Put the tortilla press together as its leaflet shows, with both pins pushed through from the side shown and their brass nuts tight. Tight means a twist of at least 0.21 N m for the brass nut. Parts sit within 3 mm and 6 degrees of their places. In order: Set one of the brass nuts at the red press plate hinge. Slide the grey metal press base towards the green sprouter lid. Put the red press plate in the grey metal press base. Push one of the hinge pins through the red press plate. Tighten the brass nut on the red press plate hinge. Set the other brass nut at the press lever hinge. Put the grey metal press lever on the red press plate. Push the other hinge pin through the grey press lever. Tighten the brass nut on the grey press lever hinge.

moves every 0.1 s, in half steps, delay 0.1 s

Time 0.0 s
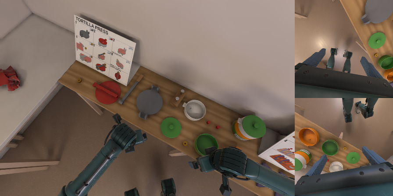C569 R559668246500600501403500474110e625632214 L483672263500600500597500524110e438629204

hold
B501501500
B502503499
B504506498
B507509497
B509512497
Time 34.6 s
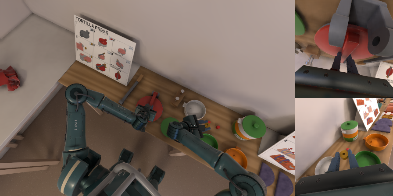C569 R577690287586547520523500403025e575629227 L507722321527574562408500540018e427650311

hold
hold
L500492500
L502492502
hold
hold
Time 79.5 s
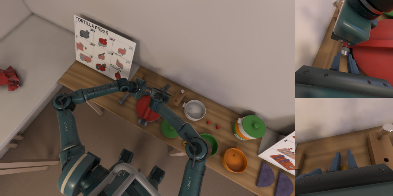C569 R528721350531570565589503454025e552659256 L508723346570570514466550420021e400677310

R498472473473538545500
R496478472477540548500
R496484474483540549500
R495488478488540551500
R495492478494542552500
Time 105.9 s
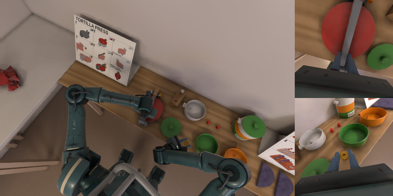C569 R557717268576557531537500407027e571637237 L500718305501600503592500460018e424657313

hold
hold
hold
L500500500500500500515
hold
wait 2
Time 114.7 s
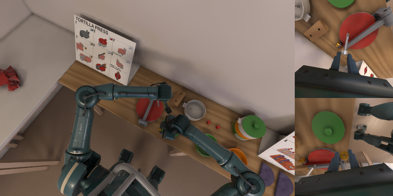C569 R520705284471596508475501403027e589652228 L514697327495596528402501479021e443640305

R455490525513522542500 L409514459456452486500
R467502519511516531500 L409516459457452482500
R479516512508510518500 L410518461460452477500
R492524506 L412520462463452475500e365542488
R498524502 L414522464463452471500e359550472
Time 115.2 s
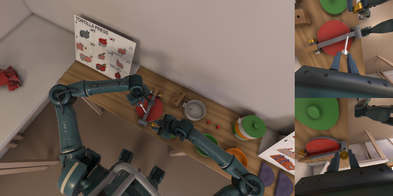C569 R510705289448582523460500408027e594661225 L490700317509599491420501440021e415647308

R500516500500500500500 L417522467466454468500e360562458
L419526467471454467500e360570439
L425530469475456468500
L440536474480464473500
R500500500 L461538481486474478500
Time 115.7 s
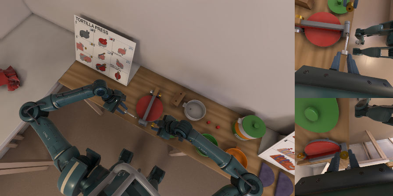C569 R510708290447582523460500408027e594662225 L469707308544587476452500412021e378663295

L482538488492486488500
L497534493497494495500
L505524497
L504514499
L502508498
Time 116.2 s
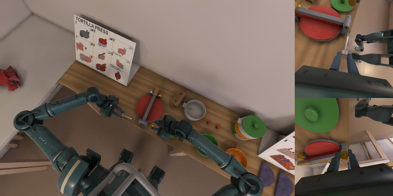C569 R510708290448582523460500408027e594662225 L466715305553582477460499408021e369671286

hold
L500500500
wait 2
L504500501
L510502502
L518506504
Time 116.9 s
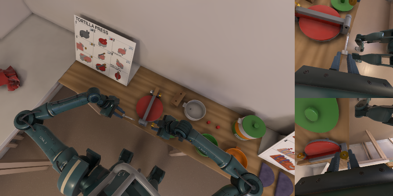C569 R510708290448582523460500408027e594662226 L467716306553582477460499408021e369671287

L521506505
L520504502
L515504499
L508502500498500498500
L504500499
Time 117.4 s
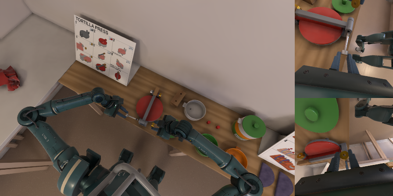C569 R510708290448582523460500408027e594662226 L472717306553582477460499408021e372669290

L502500500
hold
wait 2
L500500498
L500500498502500500500
L505500497
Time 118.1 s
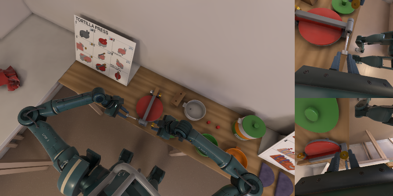C569 R510708290448582523460500408027e594662226 L472717306553581476460499408021e373670291

L507500495
L509500496
L509500496
L511500496
L511500496
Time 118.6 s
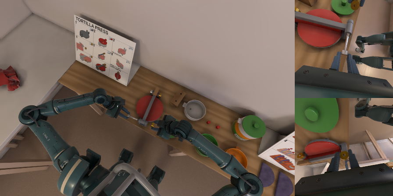C569 R510708290448582523460500408027e594662226 L474718305553581477460500408021e374669292

L509498496
L509498496
L509500496
L507500495
L507500495
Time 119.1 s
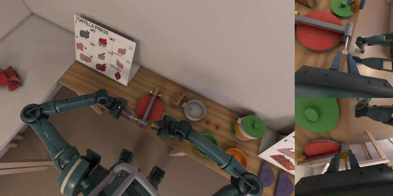C569 R510708290448582523460500408027e594662226 L477718304553582477460500408021e375668293

L509500498
L509500498
L507500497e503490503
L507500495
L507500495
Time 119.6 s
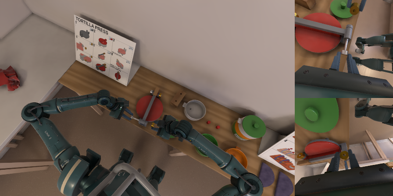C569 R510708290448582523460500408027e594662226 L478718303553581477460500408021e377667295

L509500496
L509500496
L509500496
L509500496
L511500496
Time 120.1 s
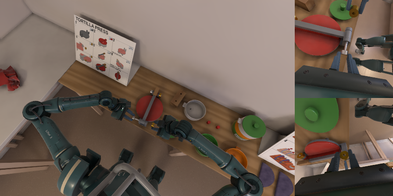C569 R510708290448582523460500408027e594662226 L481718302553581477460500408021e379666296

L512500494
L512500494
L512500494
L511500496
L509500496
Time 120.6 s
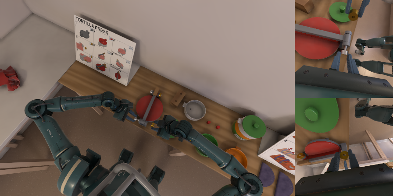C569 R510708290448582523460500408027e594662226 L484718301553581477460500408021e381666298

L509500496
L511500496
L512500494
L511500496
L509500496
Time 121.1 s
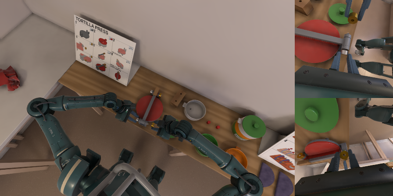C569 R510708290448582523460500408027e594662226 L487718299553581477460500408021e383665299

L509500496
L507500495
L500500500
hold
hold
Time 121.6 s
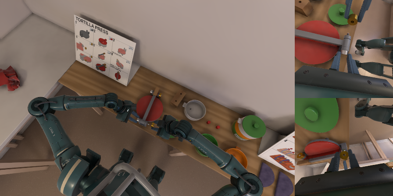C569 R510708290448582523460500408027e594662226 L487718299553582477460500408021e384665300

hold
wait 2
R500506500
R498514502
R495524503500498500500 L502500498
R495530505
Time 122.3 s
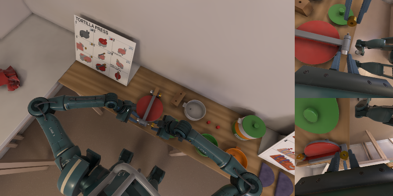C569 R510710290448582523461500408027e594663226 L487718299553582477460500408021e384665300

R495530505
R493528503
R491518504502500500500
R491508504
R493502503
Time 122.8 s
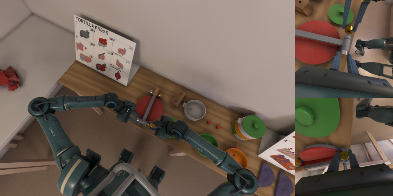C569 R508717291447582523461501408027e593666228 L487718299553582477460500408021e384665300

hold
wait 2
R500500500500498500500
R500500502
R496500501
R493500503
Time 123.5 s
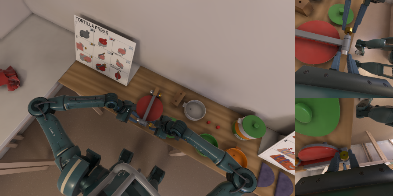C569 R507717291447582522462501407027e592666229 L487718299553582477460500408021e384665300

R493500503
R493500503
R493500503
R493500505
R493500505
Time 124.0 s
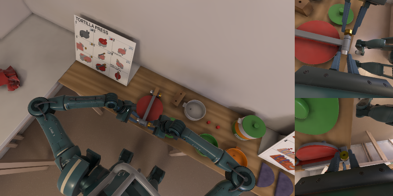C569 R505717292447582522462501407027e591666231 L487718299553582477460500408021e384665300

R493500503
R500500500 L500500500
hold
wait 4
R500502500496500501500
R498502500491500504500
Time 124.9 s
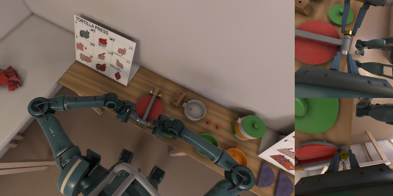C569 R505717292447582522462501408027e591666231 L487718299553582477460500408021e384665300

R498502500480500508500
R498502498471500512500
R498502498464500514500
R497500497462500516500
R497500497462500516500
